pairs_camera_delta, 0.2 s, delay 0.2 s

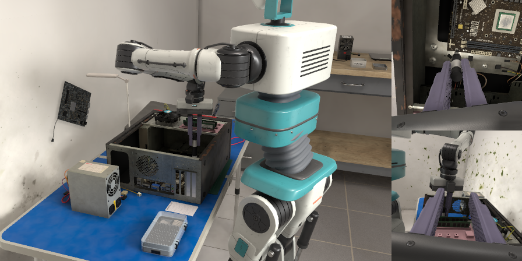R 117 -243 1631, -49 32 -81, -87 -19 45, 42. L -4 43 1451, -1 93 37, -100 -3 7, 17. Base. Camera 739, 1 -93 -38

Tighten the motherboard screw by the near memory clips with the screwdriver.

R: position x=+0 y=+0 z=+0 | L: position x=+0 y=-6 z=-2 rotation rx=+0.0 ry=-1.4 rz=-0.5 grip=-17 | base forward=+0 left=+0 turn_left=+0.0
